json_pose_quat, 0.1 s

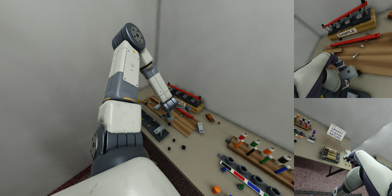R 340 -497 433, 0 0 -100, 100 0 0, 96, tips 15 -12 123, 21 106 124, 4 106 125, -13 107 122, -28 104 102. L 410 461 100, 0 0 -100, -59 -81 0, 24, tips 15 -26 124, 24 -66 125, 6 -66 126, -10 -43 56, -22 -42 51. Base. Head 67 36. Camera 84 81 610, 32 74 -59, 92 -40 0
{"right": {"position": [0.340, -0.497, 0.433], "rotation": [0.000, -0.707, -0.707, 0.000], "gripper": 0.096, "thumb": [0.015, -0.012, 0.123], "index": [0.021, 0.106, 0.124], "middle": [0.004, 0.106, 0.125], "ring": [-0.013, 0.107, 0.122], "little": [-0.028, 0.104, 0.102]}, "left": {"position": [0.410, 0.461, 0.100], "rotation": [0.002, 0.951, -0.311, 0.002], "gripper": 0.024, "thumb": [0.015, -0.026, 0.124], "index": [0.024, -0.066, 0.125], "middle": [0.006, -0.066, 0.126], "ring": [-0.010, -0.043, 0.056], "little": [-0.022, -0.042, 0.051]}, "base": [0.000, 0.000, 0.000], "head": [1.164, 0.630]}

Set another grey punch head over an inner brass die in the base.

{"left": {"position": [0.395, 0.480, 0.101], "rotation": [0.002, 0.973, -0.229, 0.003], "gripper": 0.009, "thumb": [0.017, -0.049, 0.117], "index": [0.022, -0.054, 0.122], "middle": [0.006, -0.054, 0.121], "ring": [-0.010, -0.042, 0.056], "little": [-0.021, -0.041, 0.051]}, "head": [1.163, 0.630]}
